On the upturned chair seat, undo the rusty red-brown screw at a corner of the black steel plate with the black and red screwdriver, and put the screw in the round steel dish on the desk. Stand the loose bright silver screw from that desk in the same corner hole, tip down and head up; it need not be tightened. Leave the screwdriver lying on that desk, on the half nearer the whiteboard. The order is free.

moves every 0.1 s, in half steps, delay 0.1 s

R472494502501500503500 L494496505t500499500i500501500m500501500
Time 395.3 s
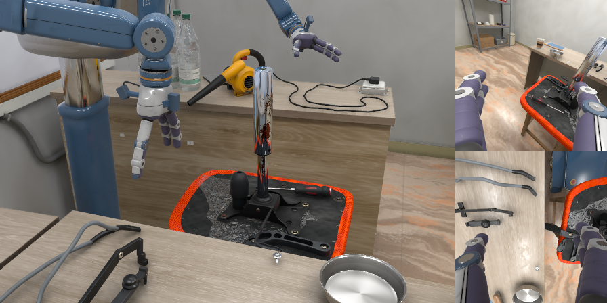C525 R462600460490599502534501594126t500425646i512574647m488574647e383528464 L571590625525524406405487471126t500575645i512426647m488426647e503511695

R483478496 L498502510504496505500t500488500i500512500m500512500
L501508503506496512500
L503518482510496521500t500489500i500511500m500511500
L503528461516492530500t500493499i500511499m500511499
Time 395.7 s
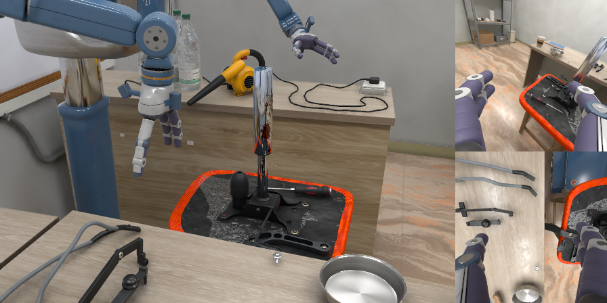C525 R463598459491600501533502594126t500425646i512574647m488574647e386518465 L572592624525530408407481469108t500563646i512438647m488438647e505510692

L504540442522488542500t500494500i500511500m500511500
L502552433526484550500t500494500i500511500m500511500
L499562428528482551500t500494500i500512500m500512500
L494564425529478549500t500493500i500512500m500512500
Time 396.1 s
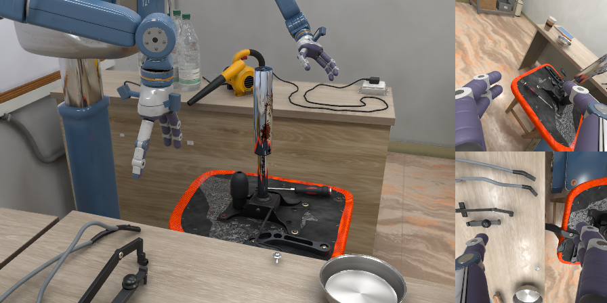C525 R463598459491600501534502594126t500425646i512574647m488574647e386519465 L573604610520553417421459455087t500556646i512451647m488451647e513505673

L485566424529474547500t500492500i500512500m500512500
L477568421531472543500t500491500i500512500m500512500
L469570422529470539500t500491500i500505500m500505500
L462568425528470534500t500491500i500505500m500505500
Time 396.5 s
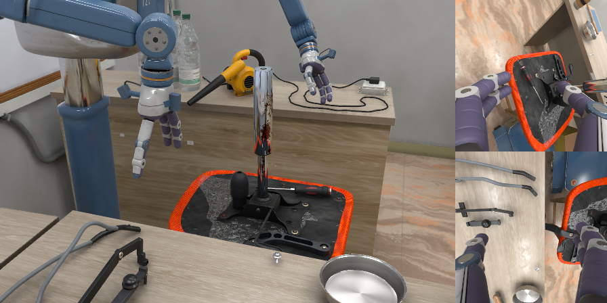C525 R463598459491600502534502594126t500425646i512574647m488574647e386519465 L569619594513574434446449433064t500546646i512465647m488465647e517505647

L451570427527468531500t500491500
L446566431526468525500t500500499i500502500m500502500
L441568435524470522500t500493499i500507499m500507499
L438570438522472518500t500495500i500501500m500501500
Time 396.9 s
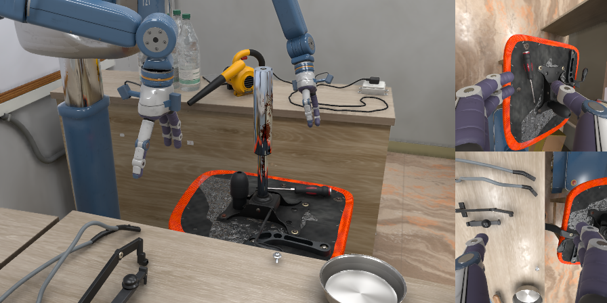C525 R463598459491600501534502594126t500425646i512574647m488574647e386518465 L560634580510587452474456414055t500539645i512468647m488468647e514510623

L446574445518476513500t500491499i500505499m500505499
L455582452513482509500t500498500i500497500m500497500
L472582463507488505500
L484576474503494502500
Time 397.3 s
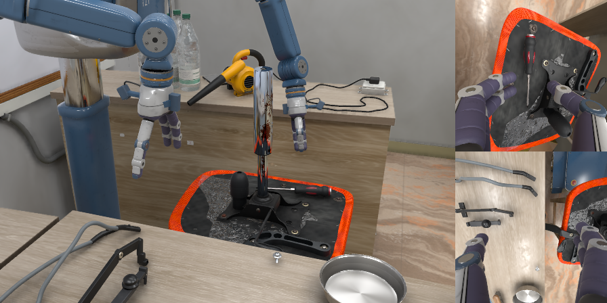C525 R463598459491600502534502594126t500425646i512574647m488574647e386518465 L553649571509593463488464407047t500533645i512469646m488469646e511519610

L489560485
L490540493
L491518499
L489504502
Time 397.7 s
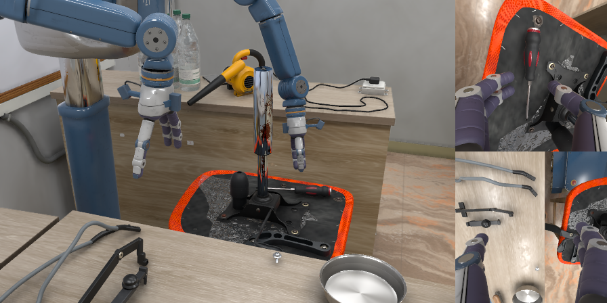C525 R463598459491600502534502594126t500425646i512574647m488574647e386519465 L553661567509593465490466407050t500534645i512467646m488467646e510534607

hold
L487494505
Lt500499500i500501500m500501500
L488498504t500496500i500504500m500504500
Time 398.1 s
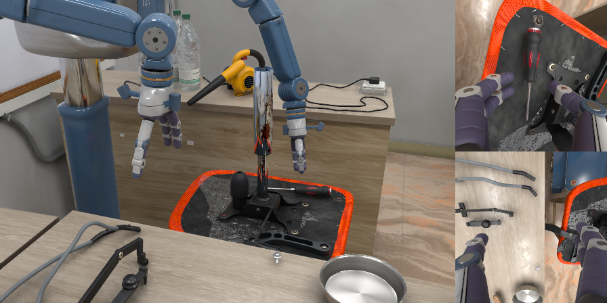C525 R463598459491600502534502594126t500425646i512574647m488574647e386518465 L553662567509593465490466407050t500534645i512467646m488467646e511534607

L487502501
L487510498t500496500i500505500m500505500
L489520495501502498500t500496500i500503500m500503500
L490530493504502498500t500490498i500507499m500507499
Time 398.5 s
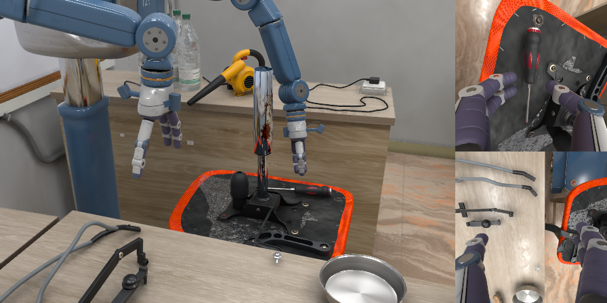C525 R463598459491600502534502594126t500425646i512574647m488574647e386518465 L553665565509593465490466406040t500529645i512472646m488472646e510538607

L491536489504502498500t500496500i500503500m500503500
L492534487502502497500t500502501i500499501m500499501
L492530490502502497500t500505501
L492522494i500498500m500498500
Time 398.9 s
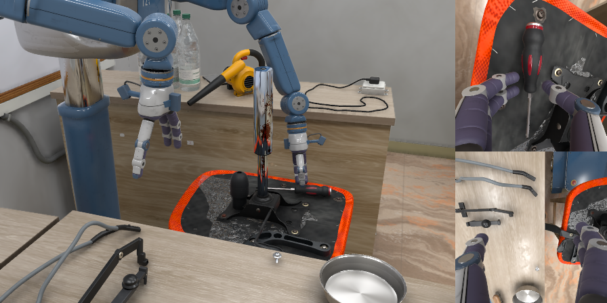C525 R463598459491600502534502594126t500425646i512574647m488574647e386518465 L554673562510594469488470405037t500527645i512473647m488473647e508548606

L490512498
L490502500
L489496502498502499500
hold
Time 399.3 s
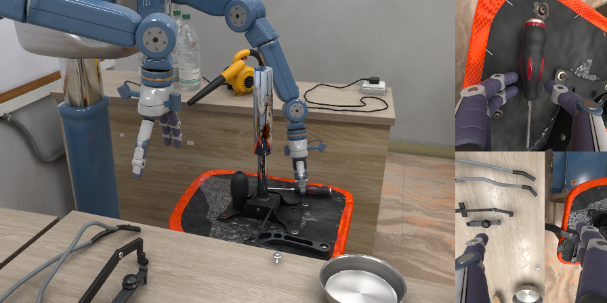C525 R463598459491600502534502594126t500425646i512574647m488574647e386518465 L554676561510595469487470405039t500529645i512473646m488473646e507552606

L489492502498500499500
hold
hold
hold
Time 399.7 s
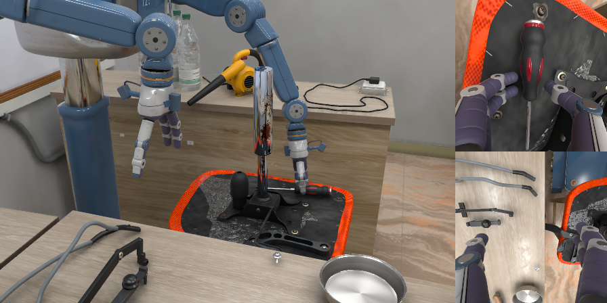C525 R463598459491600502534502594126t500425646i512574647m488574647e386518465 L554676561511595469487471405039t500529645i512473646m488473646e507552606

hold
hold
L487490505
hold
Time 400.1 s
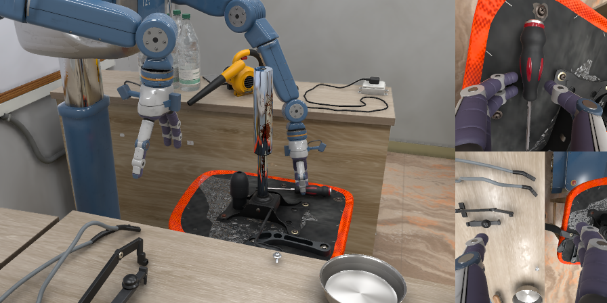C525 R463598459491600502534502594126t500425646i512574647m488574647e386518465 L554676561511595469487471405039t500529645i512473646m488473646e507552606

L488490504
hold
hold
Lt500495500i500504500m500504500
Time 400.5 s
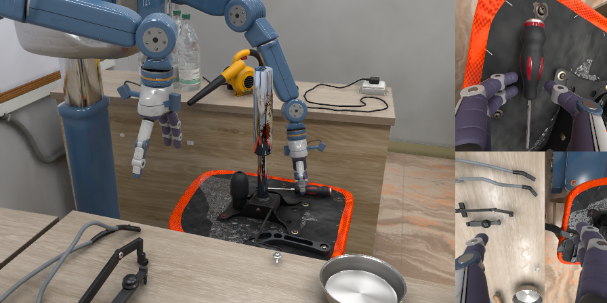C525 R463598459491600502534502594126t500425646i512574647m488574647e386518465 L554676561511595469487471405039t500529645i512473646m488473646e507552606

hold
Lt500495500i500504500m500504500
Lt500495500i500504500m500504500
Lt500495500i500504500m500504500
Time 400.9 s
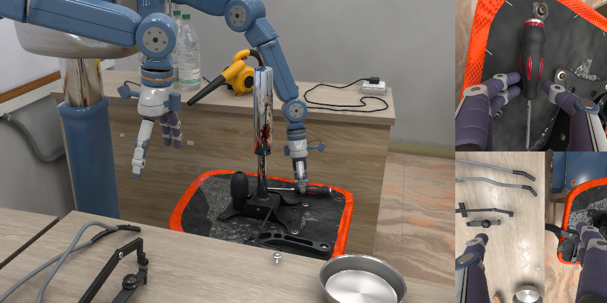C525 R463598459491600502534502594126t500425646i512574647m488574647e386518465 L554676561511595469487471405029t500523645i512477646m488477646e507552606

Lt500495500i500504500m500504500
Lt500495500i500504500m500504500
Lt500501500i500499500m500504500
Lt500501500m500504500
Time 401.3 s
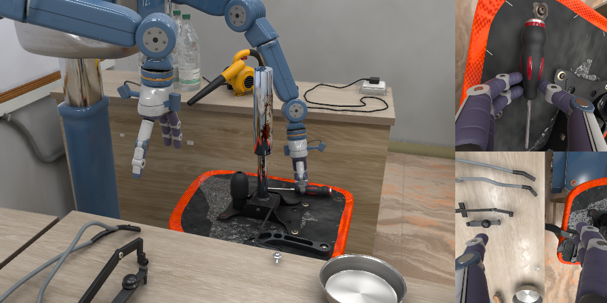C525 R463598459491600502534502594126t500425646i512574647m488574647e386518465 L554676561511595469487471405022t500519646i512479647m488481646e507552606

Lt500498500i500502500m500501500
Lt500487496i500510498m500506498
Lt500478491i500517495m500513495
Lt500474487i500520492m500518492
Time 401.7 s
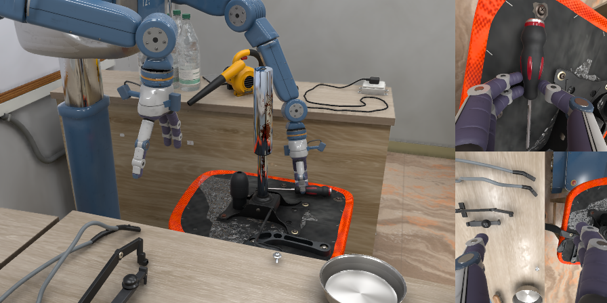C525 R463598459491600502534502594126t500425646i512574647m488574647e386518465 L554676561511595469487471405019t500517645i512480647m488482646e507552606

L488492504
Li500520492m500519492
hold
hold
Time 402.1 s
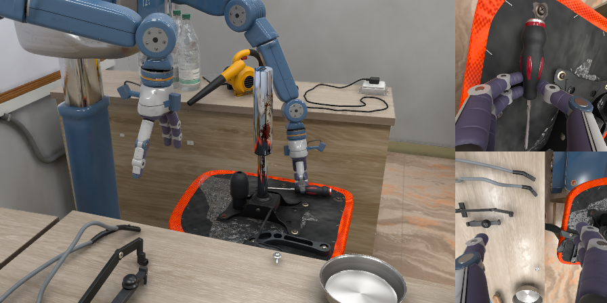C525 R463598459491600502534502594126t500425646i512574647m488574647e386518465 L554676561511595469487471405018t500516645i512481646m488483646e507552606

L488484504
L489474505
L489458505
L488448504
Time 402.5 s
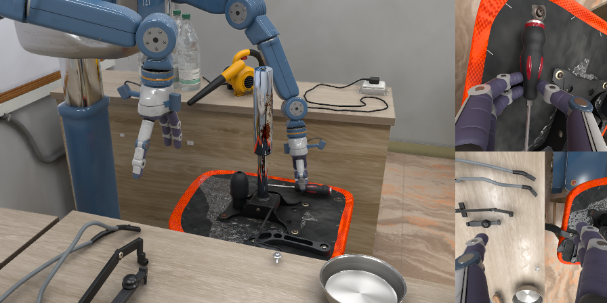C525 R463598459491600502534502594126t500425646i512574647m488574647e386518465 L554672561511595469487471405018t500516645i512481646m488483646e508547605

L488440504497502501500
L487442505
L488454506
L488468504499500502500
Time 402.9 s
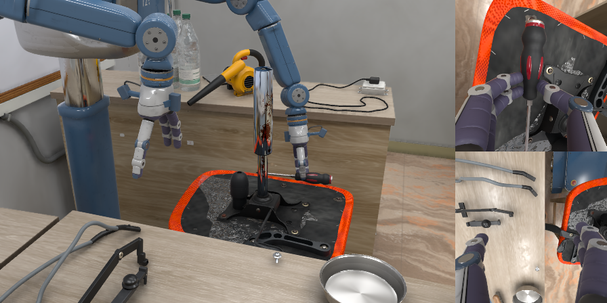C525 R463598459491600502534502594126t500425646i512574647m488574647e386518465 L554663561510595469487471405018t500516645i512481646m488483646e508537604

L488482504
hold
hold
hold
